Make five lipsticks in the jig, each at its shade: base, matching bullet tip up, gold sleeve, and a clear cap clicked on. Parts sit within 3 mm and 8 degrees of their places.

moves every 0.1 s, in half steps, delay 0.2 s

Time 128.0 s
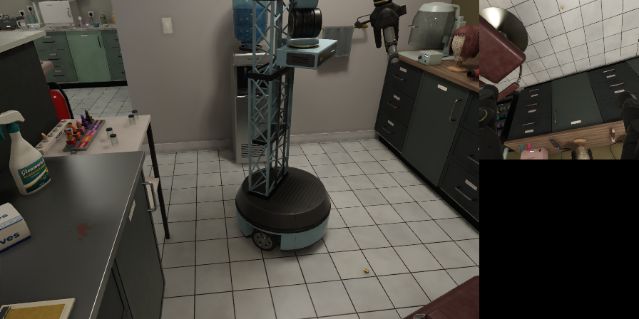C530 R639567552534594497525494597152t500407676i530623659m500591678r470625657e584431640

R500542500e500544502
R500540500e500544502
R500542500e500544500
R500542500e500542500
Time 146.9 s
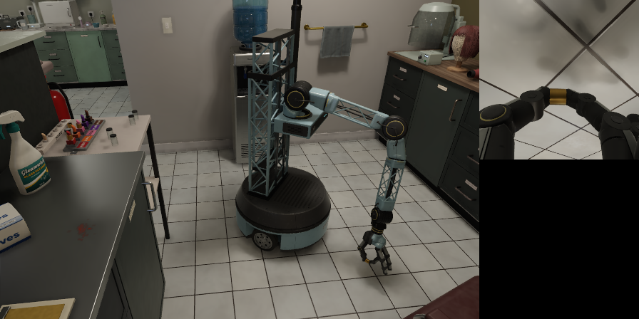C530 R672843563485597481569496428008t500481676i530607670m500512677r470607670e689668610

R476396480i500493504m500491496r500493504
R476396482502502502500t500505498i500492504m500491496
R474396478504502500500i500493504m500490496r500493504
R476396480t500506498i500495503m500492497r500494503
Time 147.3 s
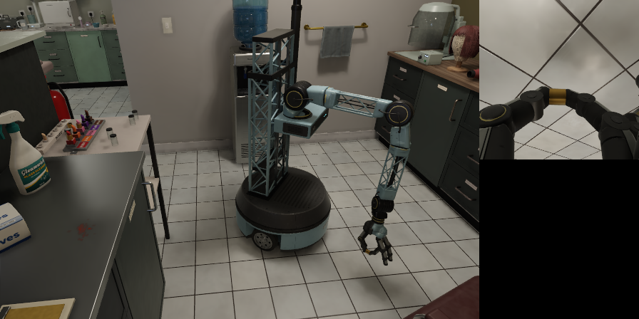C530 R667821559486597481568496427007t500480676i530602672m500510676r470602673e685644598

R476396478502504500500i500496502
R478396482502504500500r500497501
R476396480
R476396480502502500500
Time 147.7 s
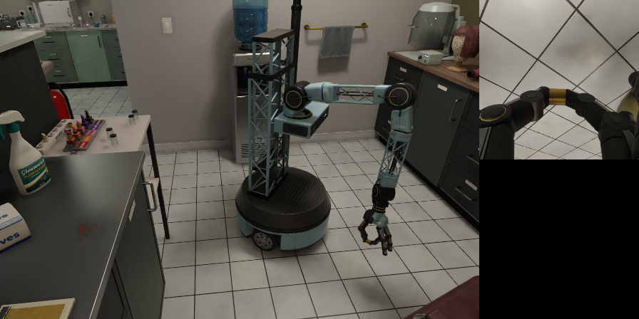C530 R662799555487598483567496426006t500481676i530596676m500510676r470596676e679621593

R478398482502502500500
R476398480504504500500e485416531
R478396480e485418537
R478396480502502500500e486420541
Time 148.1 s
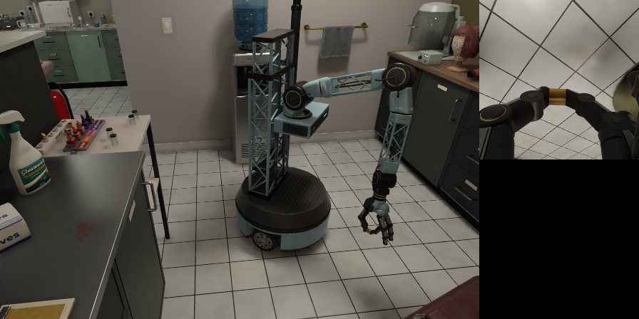C530 R657777551488598484566496425006t500481676i530595676m500510676r470595676e673600594

R478396480502502498500e484424544
R476398480e482428546
R476396480502502500500
R478398482502502500500
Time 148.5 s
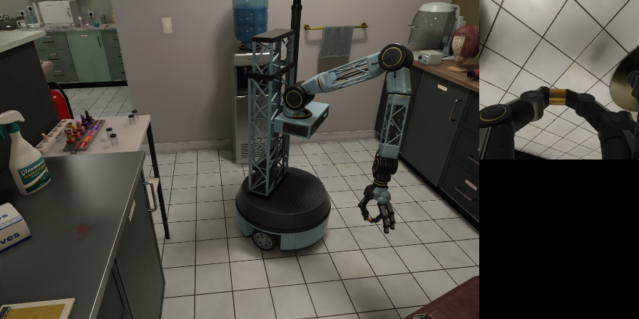C530 R653755546489598486565496424006t500481676i530595676m500510676r470595676e668582601

R478398482502502500500
R478398480502502500500
R478396480502504500500
R478396480e478448548
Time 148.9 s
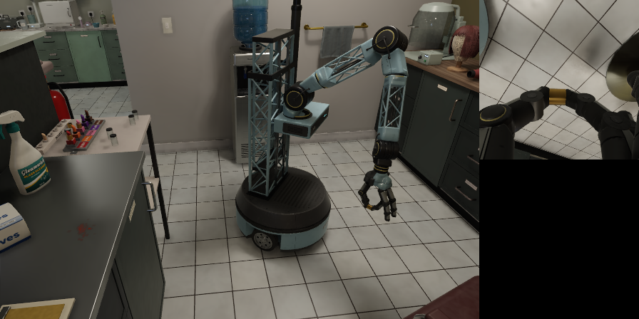C530 R648733542490599487564496423006t500481676i530595676m500510676r470595676e662567611

R478396480502502500500e476452546
R478398480e472454543
R476398480e470456541
R478398480502502500500e467458539
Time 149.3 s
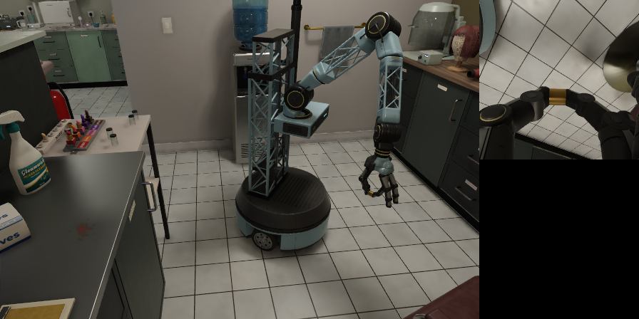C530 R644710538491599488563496422006t500481676i530595676m500510676r470595676e656555620

R480402480
R482414481
R485430485
R489452489
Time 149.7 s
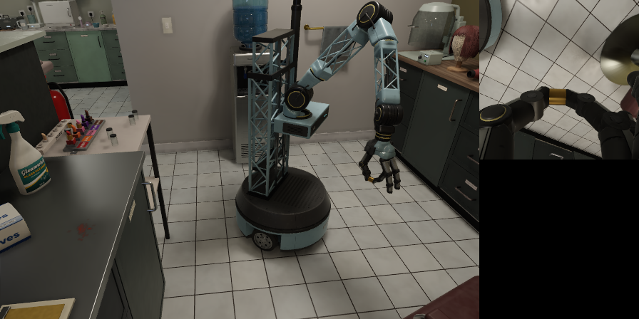C530 R639689534492599489562496422006t500481676i530595676m500510676r470595676e648545628

R493470493
R498486496t500503499m500493497r500499500
R500494500t500502499m500497499r500501500
Ri500505497m500499500r500505498
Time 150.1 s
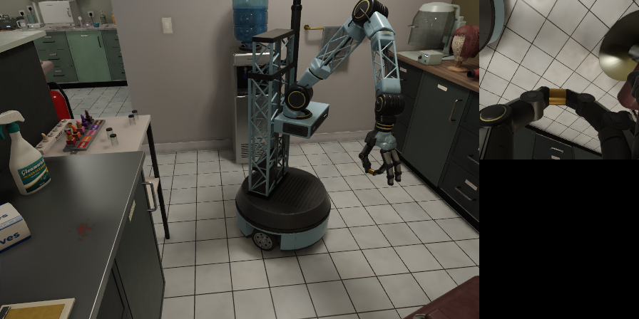C530 R637680532491599489562497422006t500481676i530595676m500510676r470595676e643541632

Ri500508496r500508496
Ri500509495m500498499r500508496
R500496500t500502500i500507496r500507496
R500490500e506490501
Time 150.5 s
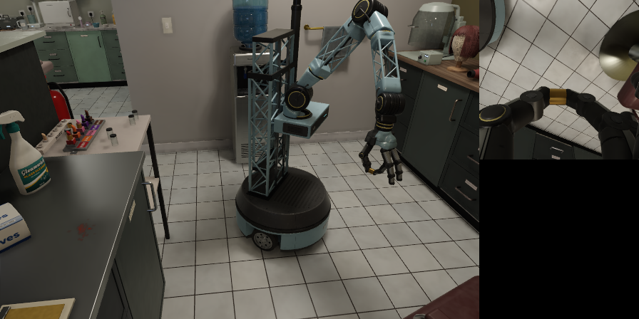C530 R637679532491599489562497422007t500480676i530600674m500511676r470600674e643541632

R500480500i500503498r500503498e506480499
R500472500e504470500
R498462500e500464500
R500454500e498458502
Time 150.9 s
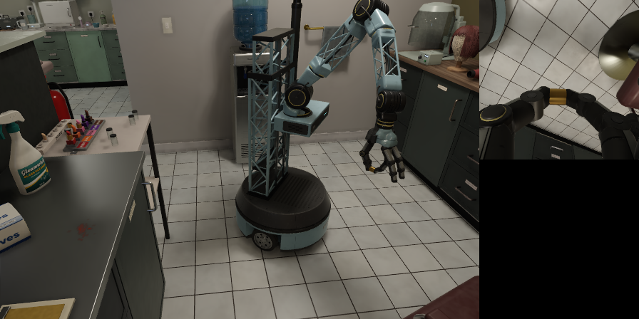C530 R637676533491599489562497422008t500481676i530605670m500512676r470606671e644538633

R500448498e496454504
R500450500e496454502
R500454500e498454502
R500458500e500458500
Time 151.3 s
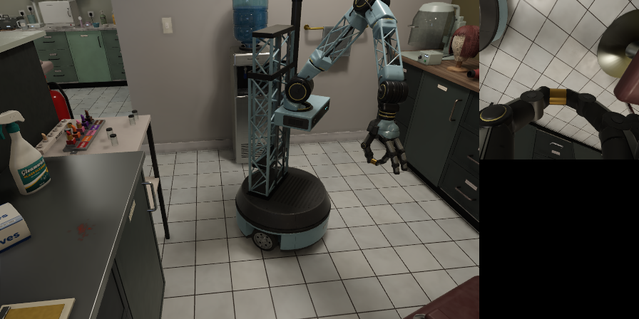C530 R637666532491599489562497422008t500481676i530606670m500512676r470606670e643530633

R500460500e502460500
R500460500e502460500
R500460500e502460500
R500458500e500458500
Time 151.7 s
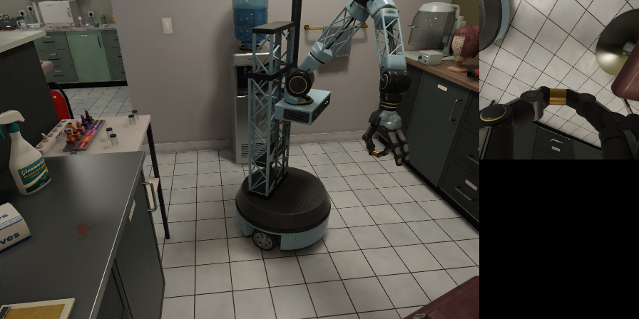C530 R637657532491599489562497422008t500480676i530606670m500512676r470606670e643521633

R500458500e500458500
R500456500e498458500
R500458500e500458500
R500460500e502458500
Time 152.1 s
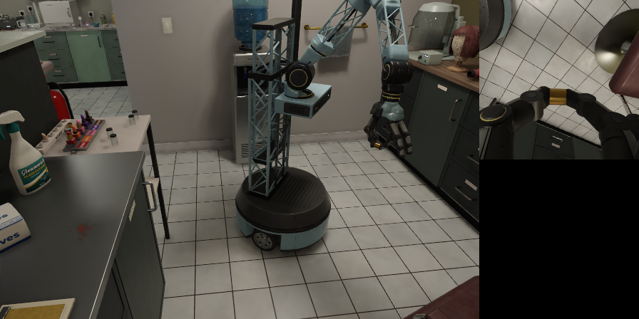C530 R637648532491599489562497422008t500480676i530606670m500512676r470606670e643512633

R500458500e500458500
R500458500e500458500
R500460500e500458500
R500460500e500458500
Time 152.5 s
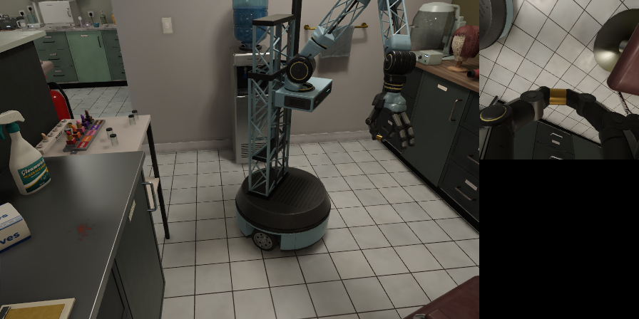C530 R637639532491599489562497422008t500480676i530606670m500512676r470606670e643503633

R500460500e500460500
R500458500e500458500
R500460500e502458500
R500456500e500456500
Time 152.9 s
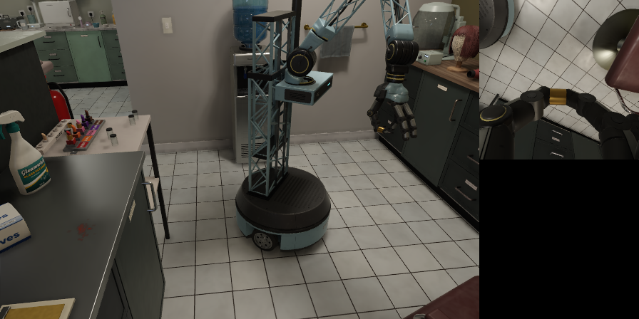C530 R637631532491599489562497422008t500480676i530606670m500512676r470606670e643494633

R498456500e500456502
R500456500e500458500
R500460500e502460500
R500460500e500458500
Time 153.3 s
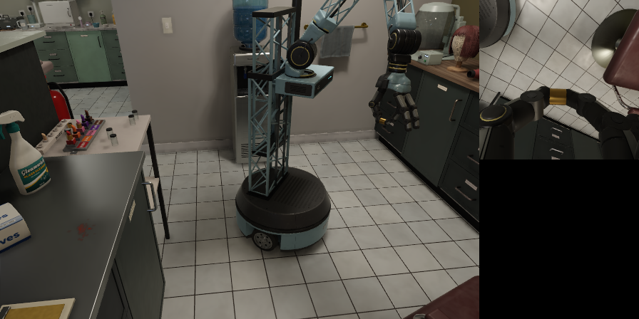C530 R637622532491599489562497422008t500480676i530606670m500512676r470606670e643485633

R500460500e500458500
R500462500e502460498
R500470500e506462495
R500480500e504474496
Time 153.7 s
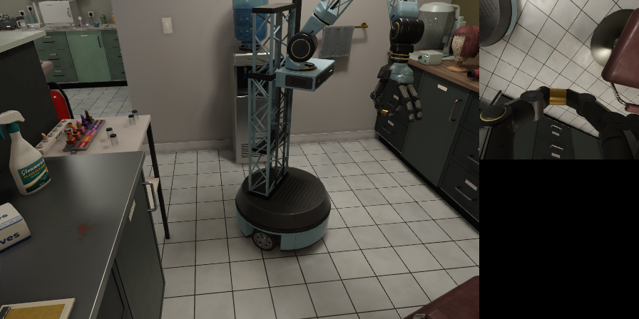C530 R637613532491599489562497422008t500480676i530606670m500512676r470606670e643476633

R500490500e502486498
hold
hold
hold
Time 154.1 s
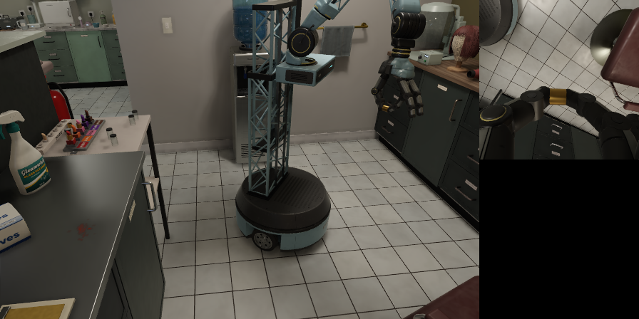C530 R637610532491599489562497422008t500480676i530606670m500512676r470606670e644471632

B499500500
B494500500
B487500500
B479500500
B471500500
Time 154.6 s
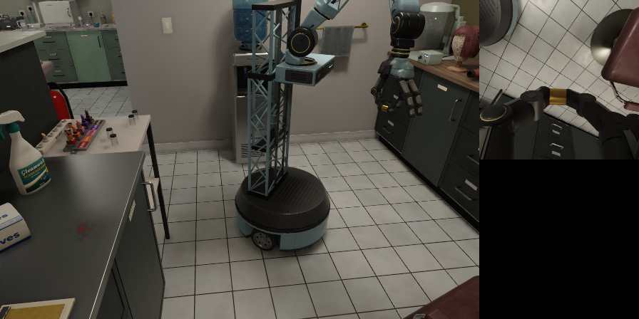C530 R636610533491599489562497422008t500480676i530606670m500512676r470606670e643471633

R498498500 B464500500
B458500500
B453500500
B447500500
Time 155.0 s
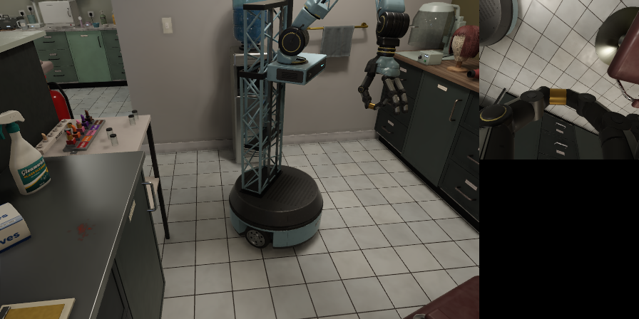C530 R622610541491599489562497422008t500480676i530606670m500512676r470606670e629471641

B441500500
B437500500
B434500500
B430500500
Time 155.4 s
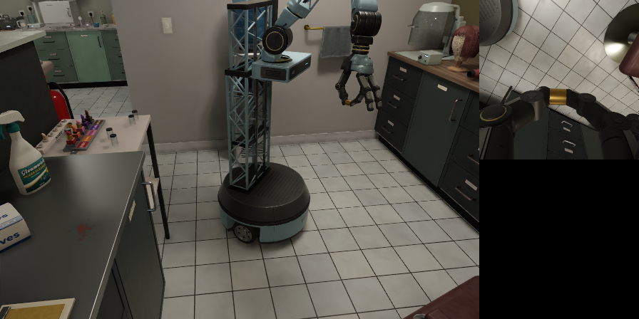C530 R604610551491599489562497422008t500480676i530606670m500512676r470606670e614471649

B428500500
B426500500
B425500500
B425500500
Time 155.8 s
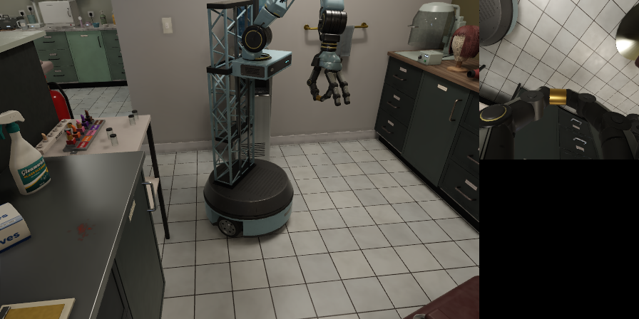C530 R578609566491599489562497422008t500480676i530606670m500512676r470606670e589471664

B426500500
B428500500
B430500500
B433500500
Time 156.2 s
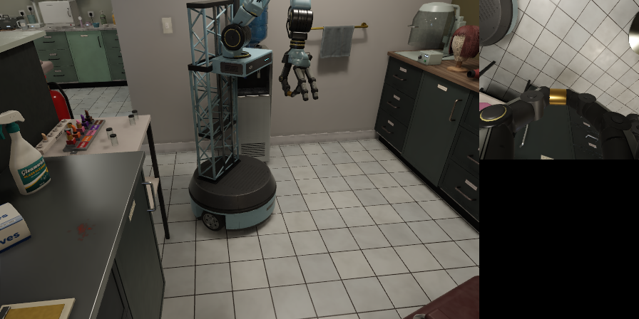C530 R551610581491599489562497422008t500480676i530606670m500512676r470606670e561471679

B436500500
B440500500
B445500500
B450500500
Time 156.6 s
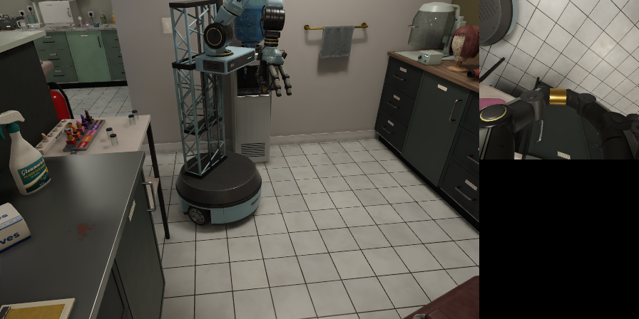C530 R527609595491599489562497422008t500480676i530606670m500512676r470606670e536471693

B456500500
B463500500
B470500500
B477500500
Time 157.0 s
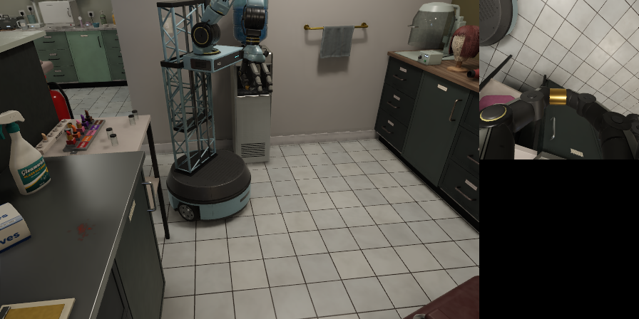C530 R507609606491599489562497422008t500480676i530606670m500512676r470606670e514471706

B484500500
B491500500
B497500498
B500500491
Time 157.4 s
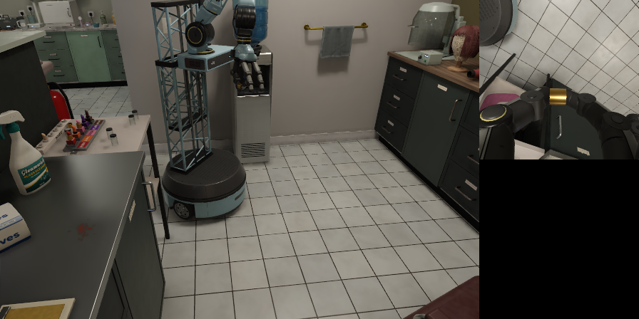C530 R501609610491599489562497422008t500480676i530606670m500512676r470606670e508471709

B501500482
B500500473
R498500498 B500500464
B500500455
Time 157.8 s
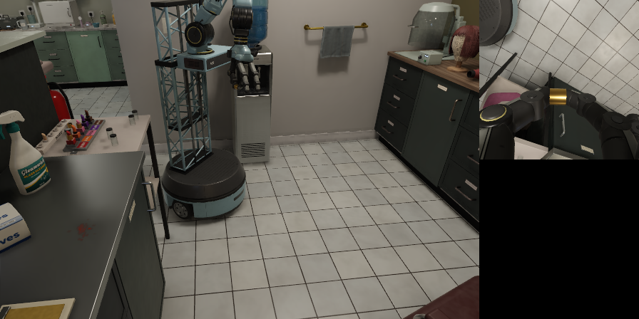C530 R496609607491599489559497420008t500480676i530606670m500512676r470606670e507471707

R498500498 B500500447
B500500441
B500500435
R498500500 B500500430
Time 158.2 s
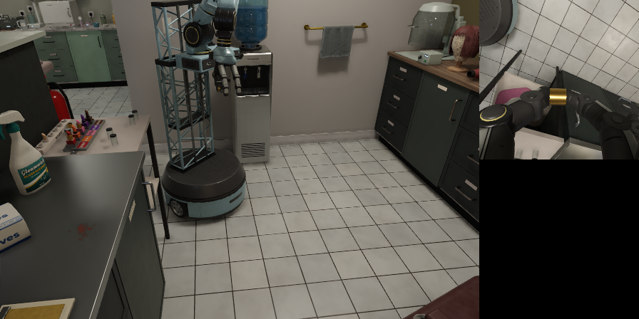C530 R476610599489599491548497412008t500480676i530606670m500512676r470606670e501471698

B500500426
B500500423
B500500421
B500500421
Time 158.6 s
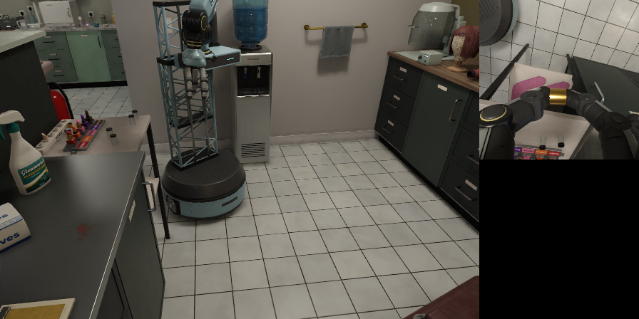C530 R443610593488599493528497404008t500480676i530606670m500512676r470606670e489471685

B500500422
B500500424
B500500427
B500500431
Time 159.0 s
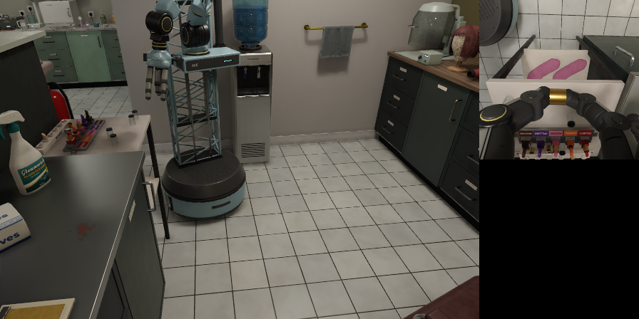C530 R407610594487599496506497400008t500480676i530606670m500512676r470606670e472471673

B500500437
B500500443
B500500450
R502498500 B500500458
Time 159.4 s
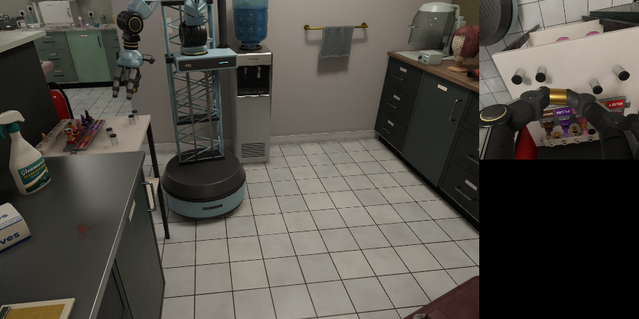C530 R377610602486599499486497401008t500480676i530606670m500512676r470606670e456471666

B500500467
R502500500 B500500476
R502500500 B500500485
R502500500
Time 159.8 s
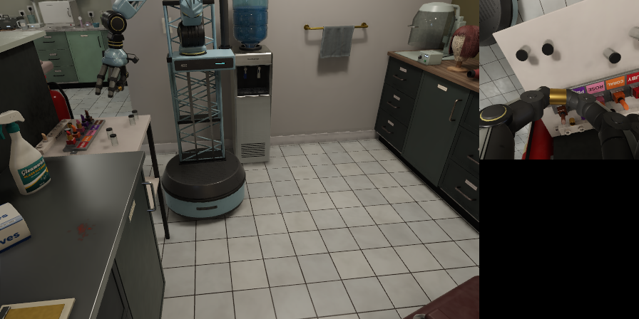C530 R360609609486599500475497403008t500480676i530606670m500512676r470606670e445471663

hold
R502500500
hold
hold
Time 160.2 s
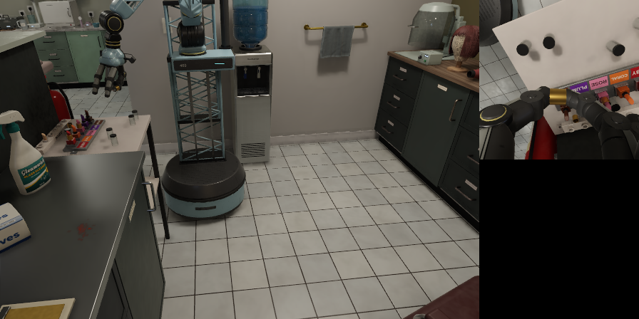C530 R358609610486599501473497404008t500480676i530606670m500512676r470606670e443471663

R500502500
R496512500
R492528503500498500500
R486552503500494498500
R480572506500488496500
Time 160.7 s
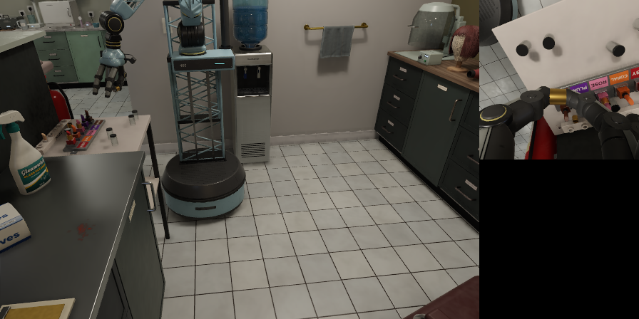C530 R358610610486599501473497404008t500480676i530606670m500512676r470606670e442471662

R476584506499482492500i500501500m500496498r500501500
R474588506497478490500i500499501m500494498r500499501e423528465
R474588506497476490500t500503499i500496503m500493497r500496502
R476584506497476490500t500504498i500493504m500491496r500494503
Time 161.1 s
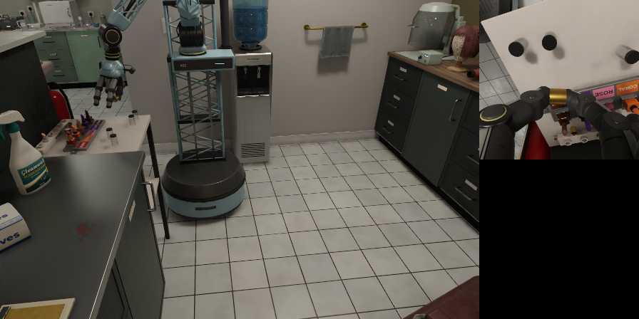C530 R354624611489599500481498402008t500480676i530607670m500512676r470607670e433476656

R480570506499480492500t500505498i500492504m500491496r500493504
R484554505499484494500i500493503m500490496r500493503
R492536503498488496500i500494503m500492497r500494503
R494522503498492496500m500494498r500495502
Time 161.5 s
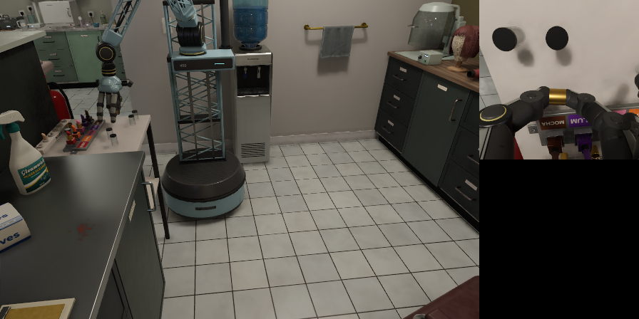C530 R349642612496600498497498400007t500480676i530601673m500510676r470602673e416483649

R496510500t500503499m500495498
Rt500502500i500502499m500499500r500502499
Ri500506497r500506497
Rt500502499i500508496r500509496
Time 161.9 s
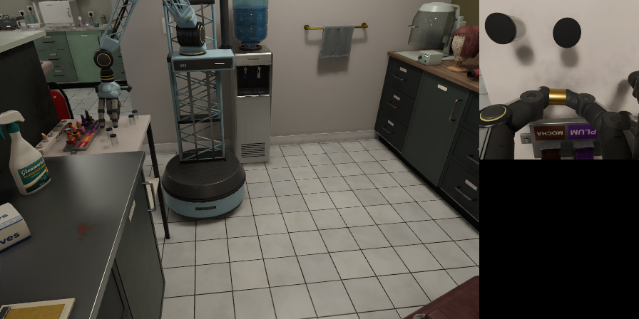C530 R348648612499600497503497400007t500480676i530595676m500510676r470595676e410485648

Ri500508496m500497499r500508496
hold
R500504500i500504498r500504498
R500514500
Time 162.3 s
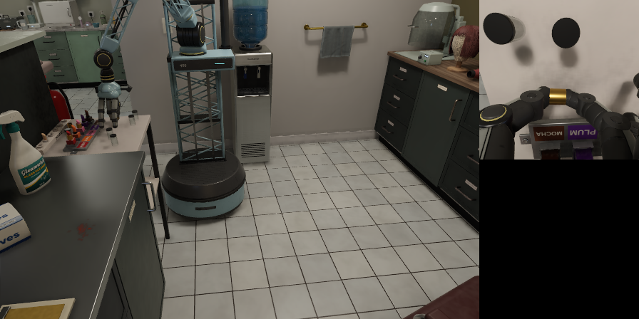C530 R348648612499600497503497400008t500480676i530602672m500511676r470603672e409485648

R500520500
R500520502
R500516502
R500510500
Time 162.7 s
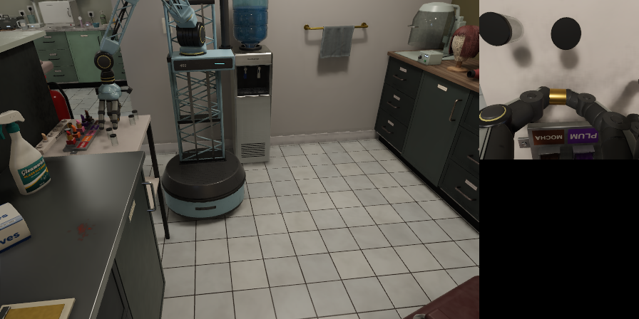C530 R348650612499600497503497400008t500480676i530606671m500511676r470607670e408487647

R500506498t500501500m500498500
Rt500500501m500499500
Rt500499500m500501500
hold
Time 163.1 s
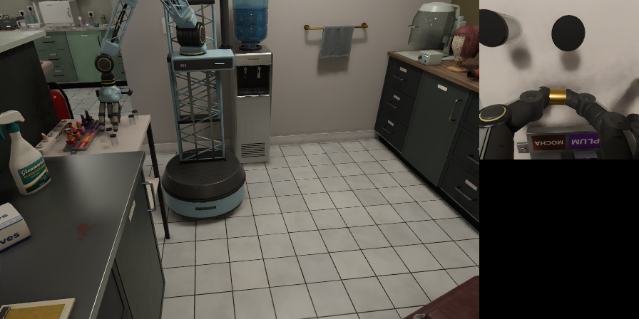C530 R348652612499600497503497400008t500480676i530606671m500511677r470607670e407488646

Rt500498500m500501500
Rt500497500m500501499
Rt500493501i500501499m500506500r500501499
Rt500488501i500509494m500514501r500509494
Rt500486501i500514490r500513491
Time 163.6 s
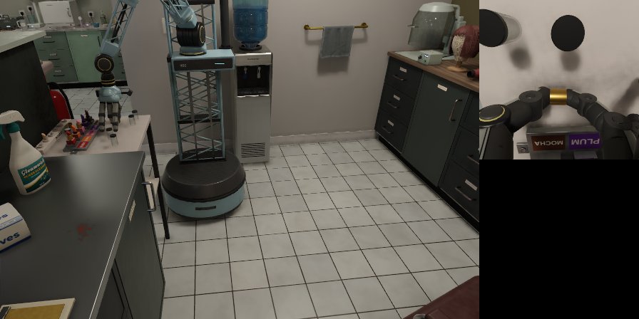C530 R348653612499600497503497400010t500480675i530606671m500513676r470607670e407488646

Rt500486501i500514490m500509501r500514490
Rt500488501i500510492r500509492
Ri500506495r500505495
Rt500493501r500503497
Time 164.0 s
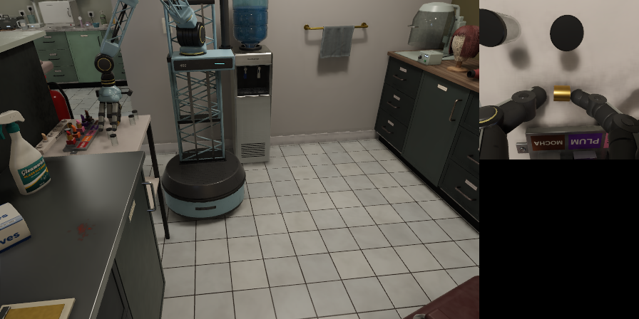C530 R348652612499600497503497400033t500470675i530620661m500526678r470620661e407488646

Rt500495501i500502498r500505496
Rt500496501r500505496
Rt500497501i500501499r500505496
Rt500498501
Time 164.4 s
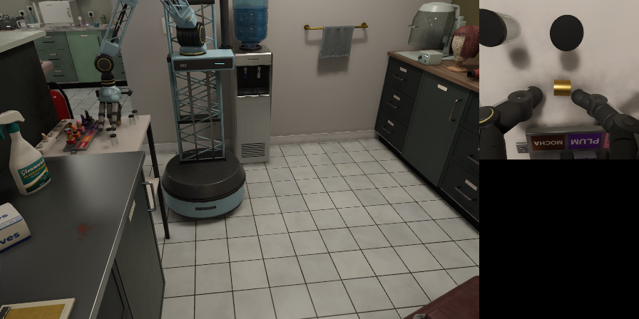C530 R348652612499600497503497400037t500466675i530624658m500527678r470622660e407488646

Rt500499501r500501499
hold
Rt500500501
hold
R500500500t500501501
R502486500
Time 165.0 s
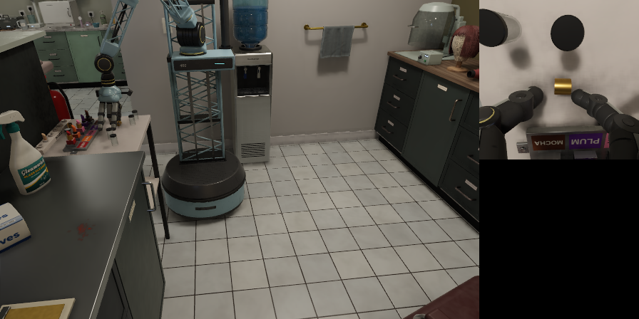C530 R348652612499600497503497400036t500467676i530625657m500527678r470625657e407488646

R502468500500498500500t500502501e517482513
R500460500500488496500t500503500e508480517
R500466500501478490500m500499500
R498480498503472488500t500503499
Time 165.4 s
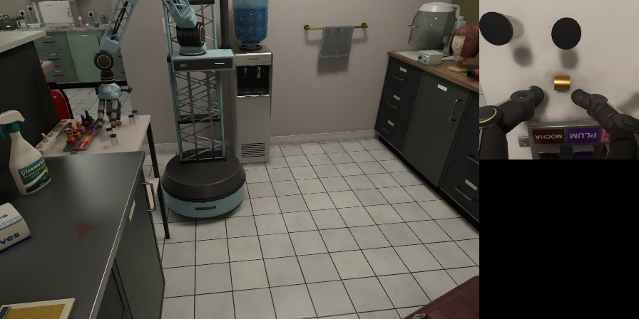C530 R348648612499600497505497400035t500468677i530625657m500527678r470625657e409486647

R498490498503468486500t500505499i500497503m500494499r500498502
R500496498505466486500t500503499i500500501m500499500r500499500
R500498498505466486500t500503499m500497499
R500500496507466485500t500501500i500501499m500502501r500501499
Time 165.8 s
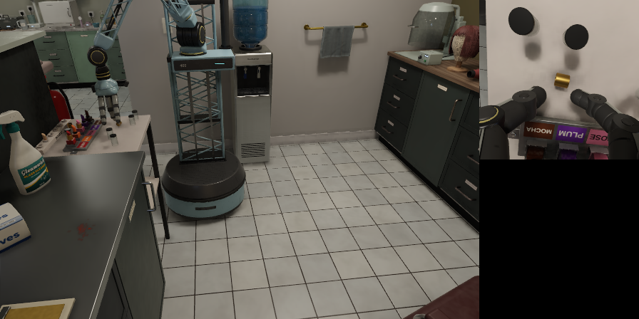C530 R348644612509600500526497403029t500472676i530624658m500524677r470624657e405484650

R502500496507466485500r500505496
R500502496509466485500r500505496
R502502496509468485500i500503497
R501502494509468487500i500503497e488526479
